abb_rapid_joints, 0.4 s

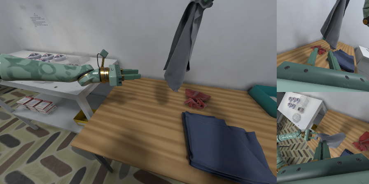R joints 134 37 -65 68 -113 124 -25, 560 -193 1299, 35 52 -78, 54 -79 -29, 3. L joints 128 36 -128 101 -114 -33 52, 581 6 1055, 25 -96 -10, -97 -25 0, 34. Torso joints 220. Base. Head 0 40. Camera 204 0 1263, 77 0 -64, 0 -100 0
T_ROB_R: MoveAbsJ [133.8,36.5,-64.7,67.8,-113.2,124.2,-25.4], vmax, fine, tool0;
T_ROB_R: g_MoveTo 2.8;
T_ROB_L: MoveAbsJ [128.0,35.8,-128.2,100.8,-114.3,-32.7,52.1], vmax, fine, tool0;
T_ROB_L: g_MoveTo 33.9;
Set_torso [220.3];
Set_base [0.0,0.0,0.0];
Set_head [-0.1,40.0];

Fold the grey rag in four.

T_ROB_R: MoveAbsJ [134.1,37.1,-65.3,68.8,-112.0,122.6,-36.1], vmax, fine, tool0;
T_ROB_R: g_MoveTo 3.0;
Set_head [-0.3,40.0];
